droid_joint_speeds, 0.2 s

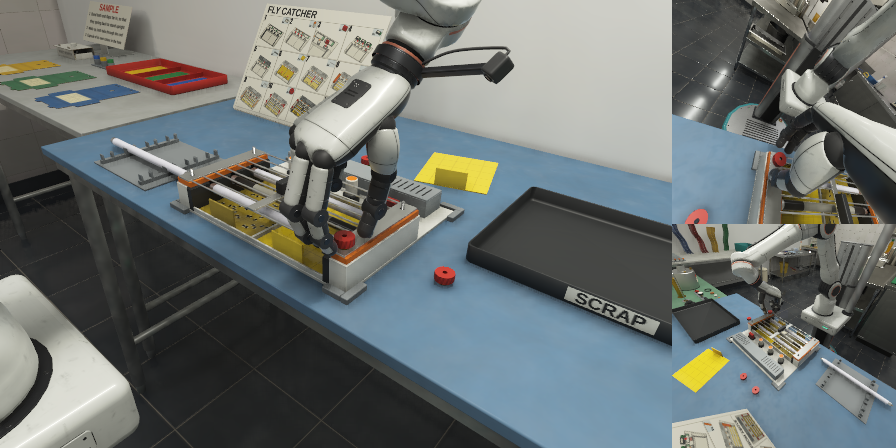R joints 20 24 93 -45 125 134, 454 -169 83, -1 0 -100, -95 30 1, 40, tips 21 35 177, 34 97 178, 9 97 178, -14 57 94, -30 56 84. Torso joints 416. Base. Camera 69 -472 380, 67 55 -50, 64 -77 1

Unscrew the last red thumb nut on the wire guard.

[0.00, 0.01, 0.00, 0.00, -0.01, 0.00, 0.80, 0.000, 0.048, 0.000, 0.000, -0.033, 0.005, 0.003, -0.047, 0.002, 0.000, 0.000, 0.000, 0.000, 0.000, 0.000, 0.000, 0.000, 0.000, 0.00]
